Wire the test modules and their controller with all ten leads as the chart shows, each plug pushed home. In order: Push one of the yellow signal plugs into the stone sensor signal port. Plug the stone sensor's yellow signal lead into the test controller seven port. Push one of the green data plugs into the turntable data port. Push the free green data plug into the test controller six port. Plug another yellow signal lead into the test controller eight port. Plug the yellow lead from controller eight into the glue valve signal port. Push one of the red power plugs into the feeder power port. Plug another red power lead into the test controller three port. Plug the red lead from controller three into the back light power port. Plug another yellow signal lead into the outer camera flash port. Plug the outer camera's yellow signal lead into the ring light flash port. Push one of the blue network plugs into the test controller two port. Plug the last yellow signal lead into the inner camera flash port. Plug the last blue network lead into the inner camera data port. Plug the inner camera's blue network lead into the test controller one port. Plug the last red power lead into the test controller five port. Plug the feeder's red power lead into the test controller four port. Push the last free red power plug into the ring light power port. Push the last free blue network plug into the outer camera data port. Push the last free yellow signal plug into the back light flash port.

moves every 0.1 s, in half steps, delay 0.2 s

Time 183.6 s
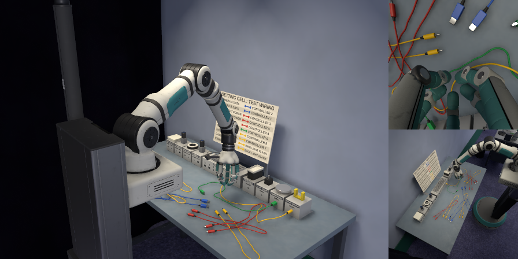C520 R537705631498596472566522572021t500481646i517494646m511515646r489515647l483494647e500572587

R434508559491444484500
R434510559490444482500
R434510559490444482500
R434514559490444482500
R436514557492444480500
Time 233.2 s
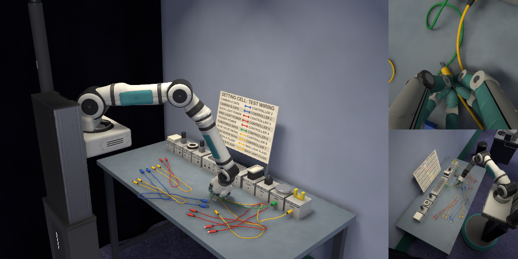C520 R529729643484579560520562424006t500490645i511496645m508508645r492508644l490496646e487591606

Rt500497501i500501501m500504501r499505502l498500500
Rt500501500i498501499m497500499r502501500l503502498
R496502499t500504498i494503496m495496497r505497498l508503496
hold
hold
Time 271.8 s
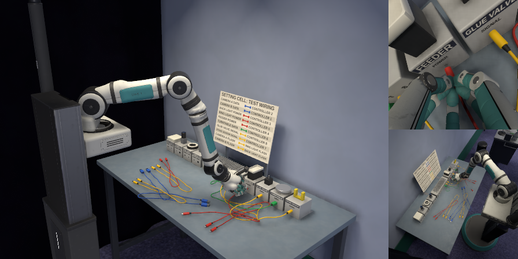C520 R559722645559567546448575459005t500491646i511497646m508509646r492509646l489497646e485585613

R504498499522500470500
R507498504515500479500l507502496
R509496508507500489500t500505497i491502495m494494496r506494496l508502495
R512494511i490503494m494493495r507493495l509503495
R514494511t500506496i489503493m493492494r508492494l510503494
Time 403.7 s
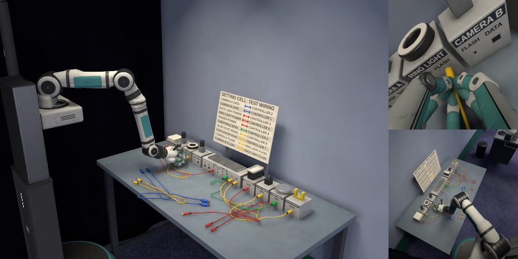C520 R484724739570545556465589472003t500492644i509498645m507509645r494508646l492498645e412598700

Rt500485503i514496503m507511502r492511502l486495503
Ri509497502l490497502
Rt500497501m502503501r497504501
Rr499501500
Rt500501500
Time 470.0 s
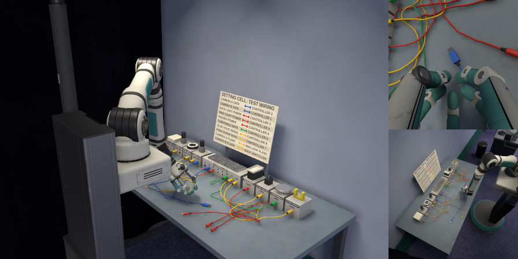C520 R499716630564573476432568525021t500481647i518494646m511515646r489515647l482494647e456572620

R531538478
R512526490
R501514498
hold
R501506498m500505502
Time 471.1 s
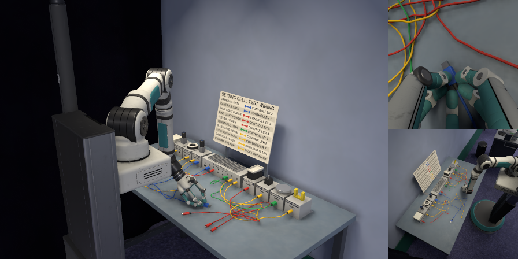C520 R509728624564573476431568525012t500484647i516495647m510509645r491510645l484495647e465582621

Rt500505497i491503495m495497497r505496497l508503495
R501502496t500506496i490504494m494495496r506495496l510504494
Rt500505498r506495497l509503496
Rl508503496
Rt500498501i501500500m500504501r500503501l499500500
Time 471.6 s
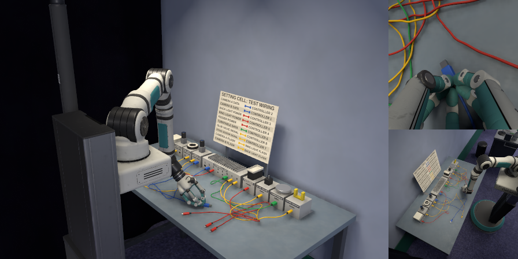C520 R509729624564573476431568525005t500490645i512495646m508507645r493507645l488496646e465582621

Rt500499500i499501499m498502500r501501500l502501499
Rt500503498i493503496m495497497r504497497l507503496
Rt500505498i491503496r505496497l509504495
Ri492503496
Rl508503496
Rt500499501i501500500m500504501r500503501l499500500
Rt500501500i497502499m498501500r502500500l503501499
Rt500504498i492503496m495497497r505496497l508503496
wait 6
R499502496t500499500i498501499m498502501r501501500l503501499
Rt500504498i492503496m495497498r504496497l508503496
Rr505496497
R501500496
R501496496
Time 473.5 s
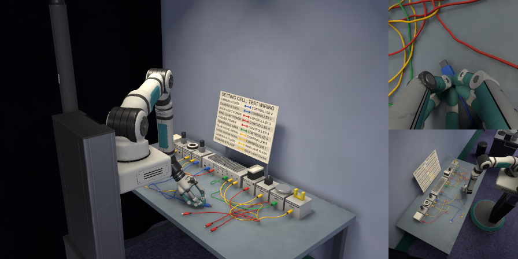C520 R509729624564573476432568525004t500490646i512495647m508507645r492507645l488495647e465583621

R501492496m495497497l508503495
R499484496
R499474496
R499462498
R499450498l508503496
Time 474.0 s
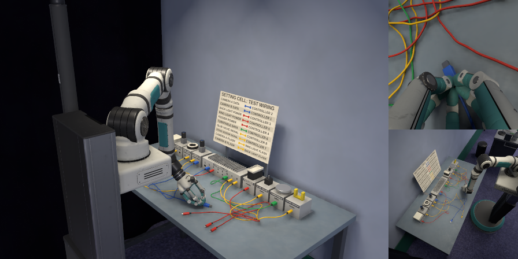C520 R509727623564573476431568525004t500491646i511496647m508508645r493508646l489496646e465581621

R499440498
R499436498
R499458498
R501484498
hold
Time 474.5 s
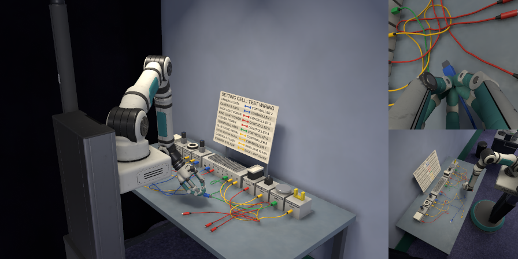C520 R509713624564573477431568525004t500491646i511496647m508508645r493508646l489496647e464569617

hold
hold
hold
R495482512499490498500
R492468530499478498500
R486462558499470498500
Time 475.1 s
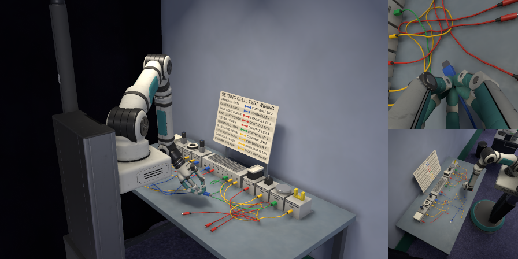C520 R509712624564573476431568525004t500491646i511496647m508508646r493508646l489496647e464567616

R481466583501464496500
R479474598501462496500
R480482600501462496500
R482488599499464496500
R482494601501464496500
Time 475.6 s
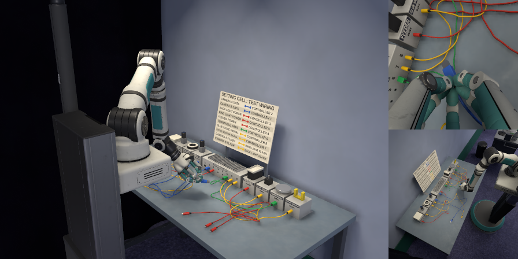C520 R506704642570571494429570506004t500491646i511496647m508508646r493508646l489496647e457562616

R485500603501464498500
R486504600501464498500
R488510600503464497500
R488516600503464497500
R492526598503466497500
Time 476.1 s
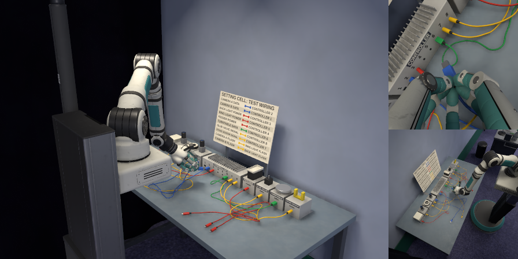C520 R502704670570569517433572482004t500491646i511496647m508508646r493508646l489496647e453567618

R497534595503466497500
R505550586503468497500
R512560574503470497500
R512558548502478499500
R512544526502486501500
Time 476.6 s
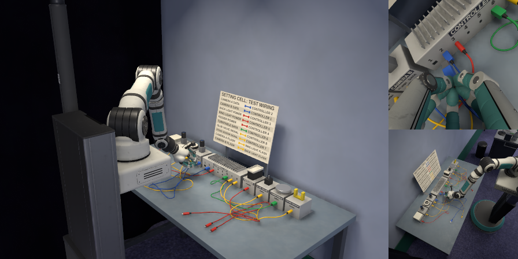C520 R500712697564566539444575464004t500491646i511496647m508508646r493508646l489496647e455582623

R509524508
hold
hold
hold
R502498501501500498500
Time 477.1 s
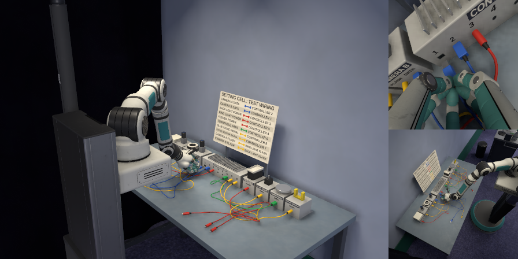C520 R503722705559566546449575459004t500491646i511496647m508508646r493508646l489496647e458593624

R508500506
R509500508501498498500
R509498508501498498500
R508496506
R509498503
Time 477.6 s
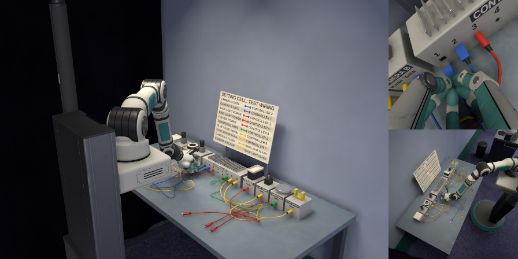C520 R504722707560564547450576459004t500491646i511496647m508508646r493508646l489496647e458595624

R509498503
R507498504
R505496503
hold
R504496499
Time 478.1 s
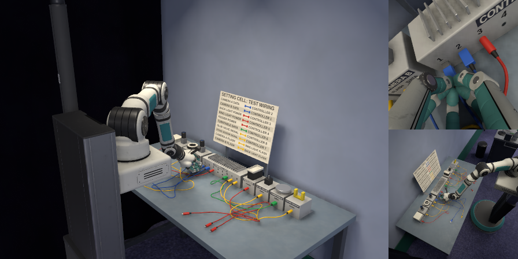C520 R506722709560564548451577459005t500491645i511496647m508508646r493508646l489496647e459596624

hold
R504496499501500498500
R504498499509500489500
R504500499517500480500
R504500499520500475500t500504498i492503495m495495496r505494496l509503495
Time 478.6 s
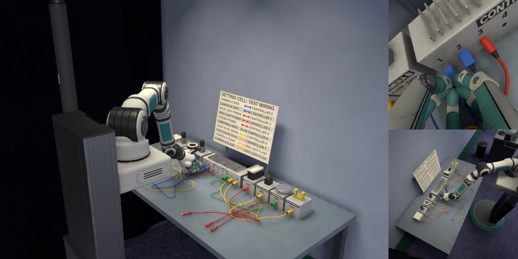C520 R506722709561564548451577459005t500491645i511496646m508509646r493508646l489497647e459596624

R502498501520500475500t500505497i490503494m494494495r506493495l510503494
R505496503514500483500t500506497i489503494m493493495r507492495l511503494
R510494505i488504493m492492494r507491494l512504493
R513494509t500507496i487504492m492491493r508490493l513504492
R516494510m491491493
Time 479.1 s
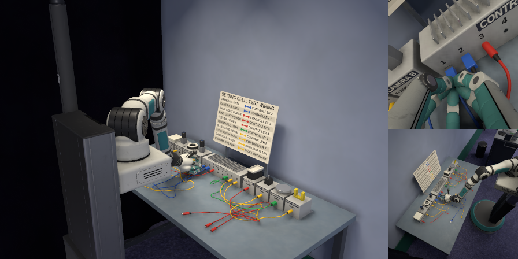C520 R507723709570545555465589470004t500492645i511497646m508509645r493508646l489497646e457605625

R518492511t500507496l513504492
R519490513
R519492513
R519492513
R520492513
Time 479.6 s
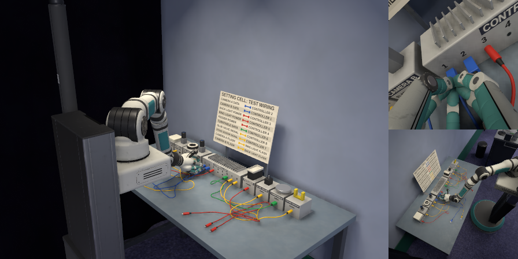C520 R508722710570545555466589470003t500493645i510497646m508508645r493508645l490497646e457606625

R518492511
R509494503t500506497i488503493m491491494r508491493l512503493
R504496499t500504498i491502495m493494495r507493495l510502494
R499498496t500505497i489503494m492492494r508491494l511503493
R496498495t500506496i488503493m492491493r509490493l513503492
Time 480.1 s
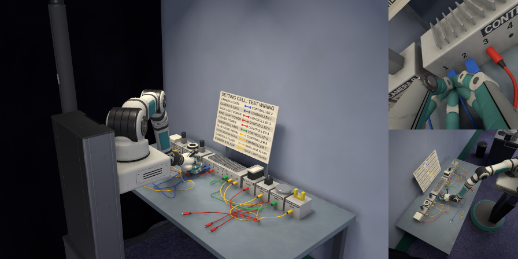C520 R508722711570545555466589470004t500493645i511497646m509509646r492509646l490497646e458606625

R498498494t500507496i487504492m491490493r509489492l514504492
hold
Rt500497501i499500500m500503501r501502500l501500500
Rt500501500i496501498m497499499r504498498l505501498
Rt500496501i501500500m499502501r500503501l499500500
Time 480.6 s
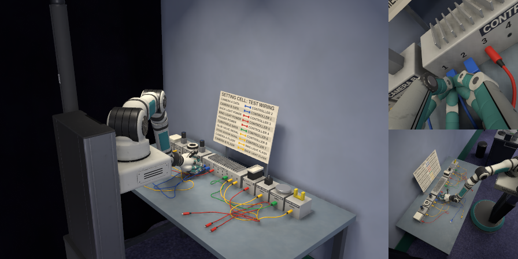C520 R508722710570544555466590471004t500492645i511497646m508508646r492508646l489497647e457606625

R501498498t500493500i504499499m501505500r499505500l496499499
R502498499t500490500i507498499m503509500r496509500l493498499
R502498501t500490500i508498500m505512500r494512500l492497499
R502498499m505511500r495512500l493498500
Rm505508500r497504500
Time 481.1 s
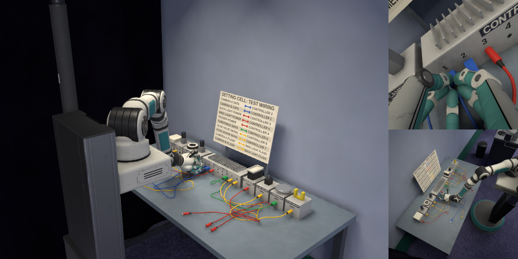C520 R508722710570544555466590471015t500484646i515495646m510512646r490512646l485495646e457606625

R501498498i502499500m503505501r500499500
hold
Rm501501501
R499496498m500499501
Rm499498500
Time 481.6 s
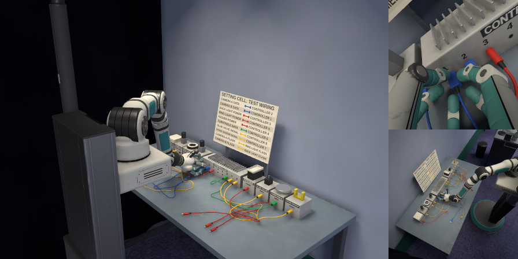C520 R509722711570544555466590471033t500478646i521493647m515523647r487519646l479493646e458606625

R501492498m499497500
R499484498m499496500
R496474495m499496500
R488464489t500501500i498501500m499498500l501500500
R479452479t500504500i496501500m497496499r502497500l504501500
R474446468500502500500
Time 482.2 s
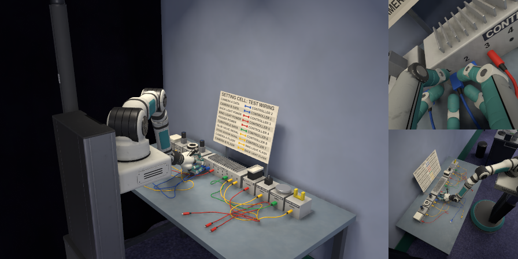C520 R509720711570544555466590471030t500478646i521493647m514520647r487519646l479493646e457603625

R489456449498512501500m498497500r502497500
R510472430494524502500t500502499i495502498m497496498r502497498l505502498
R526478413493528504500t500500501i500501500m500499500r500500501l501500500
R533478402493530504500i501500500m500500501r500499500
R534476396493530504500t500499501m500501501r500500501
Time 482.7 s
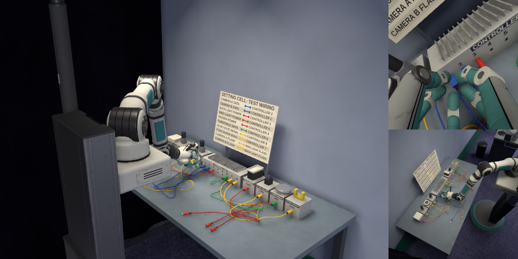C520 R506709700574546549463589473021t500482646i517494646m511515646r489516646l483494646e455589624

R534476396493530504500
R534478396493530504500l499500500
R533478400493530506500
R524482420495528506500
R517488445497522503500
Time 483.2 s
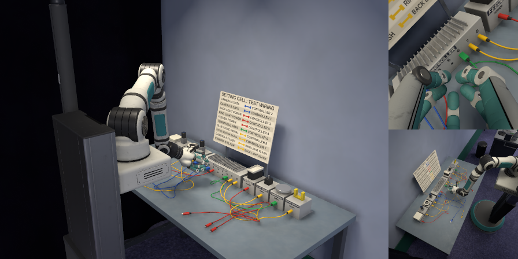C520 R514704673582552526453586478021t500481647i518494646m511515647r489515646l483494646e458576621

R510494470496514501500
R505496488498506501500
hold
R499498498
hold
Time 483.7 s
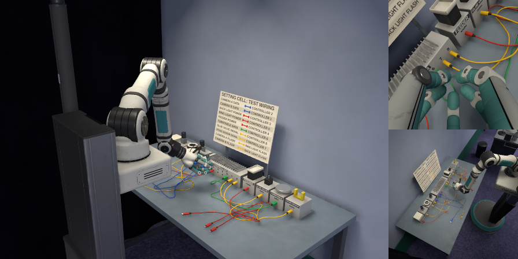C520 R518701660583555511447583484021t500481647i518494646m511515647r489515646l482494646e460571619

B500505500
B501513500
B501522500
B501530500
B502538499
B502545499
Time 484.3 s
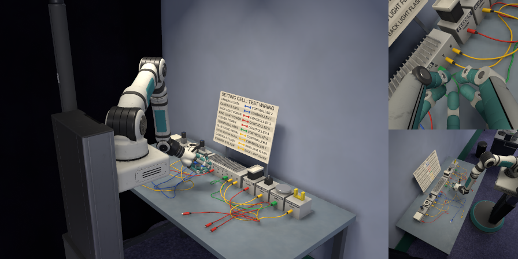C520 R516701664583555511447583484021t500481647i518494646m511515647r489515646l482494646e457571623

B502551500
B502556500
B503559500
B503560499
B503559499
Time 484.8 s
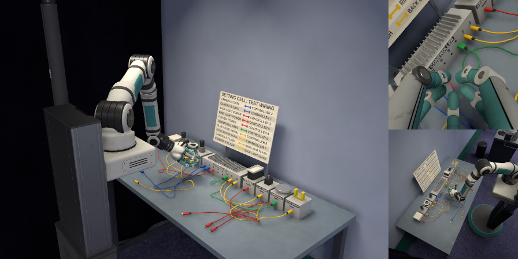C520 R501701684583555511447583484021t500481647i518494646m511515647r489515646l482494646e443571643

B503558500
B502556500
B502552500
B502546499
B502539500
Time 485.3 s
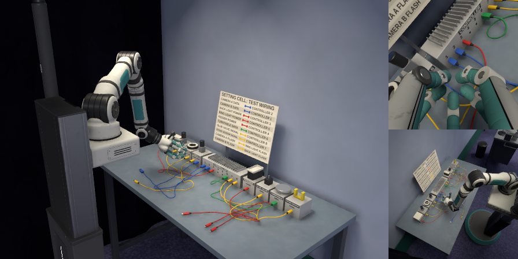C520 R483701710583555511447583484021t500481647i518494646m511515647r489515646l482494646e425571668

B501532500
B501523500
B501514499
hold
hold
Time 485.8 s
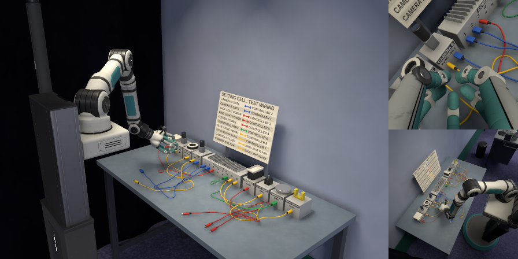C520 R472701725583555511447583484021t500481647i518494646m511515647r489515646l482494646e413571684

hold
hold
hold
hold
hold
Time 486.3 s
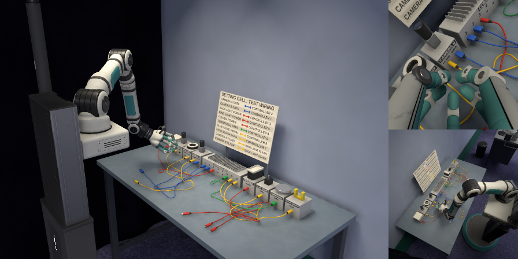C520 R471701726583555511447583484021t500481647i518494646m511515647r489515646l482494646e413571685

hold
R503496489501512502500
R508494477501526504500
R520494454500540508500
R534494431501550510500
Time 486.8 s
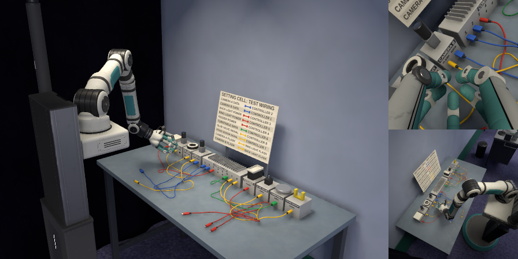C520 R471701726583555508446583486021t500481647i518494646m511515647r489515646l482494646e413571685

R544496416503554510500
R546500409503556510500
R545502405505554509500
R547504405504552507500
R548504404504550507500
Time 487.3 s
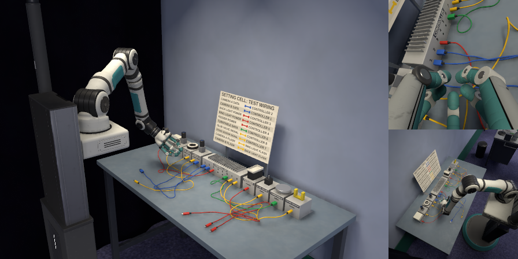C520 R480701707574562474439579513021t500481647i518494646m511515647r489515646l482494646e421569682

R549504406506550507500
R549504406506550507500
R549504406506548505500
R547506405506548505500
R547506405507548504500
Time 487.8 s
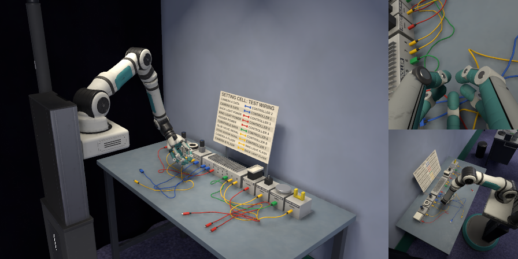C520 R492703681551568448448573544021t500481647i518494646m511515647r489515646l482494646e438568675

R548506404507548504500
R548506404509546502500
R548506402509546502500
R548508402508546500500
R548508404508548500500
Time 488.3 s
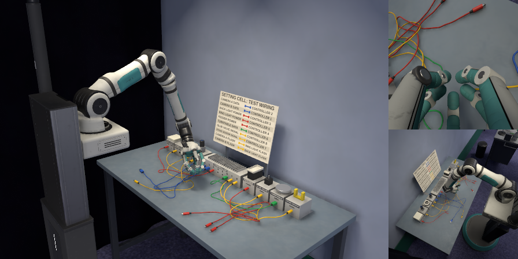C520 R504705656523574436470568567021t500481647i518494646m511515647r489515646l482494646e456569661

R546508403508548500500
R548508402508548500500
R548510402508548498500
R546510403508548498500
R544510403507548496500
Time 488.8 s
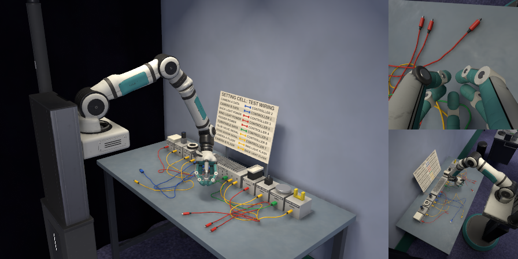C520 R516707630494579438503562579021t500481647i518494646m511515647r489515646l482494646e471572643

R544512403508550493500
R544514403508552493500
R540516404508554493500
R532518413507554494500
R520514440505542494500
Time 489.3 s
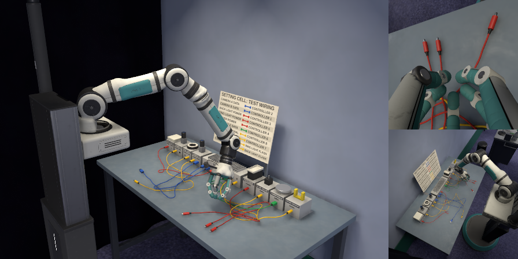C520 R528711605471584453542555572021t500481647i518494646m511515647r489515646l482494646e482580621

R509512466503530495500
R500504487501516496500
hold
hold
hold
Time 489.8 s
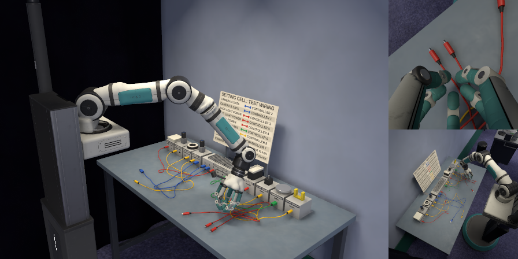C520 R532715591461587468566550555021t500481647i518494646m511515647r489515646l482494646e485588608

hold
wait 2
R496498501
hold
R496498501
hold
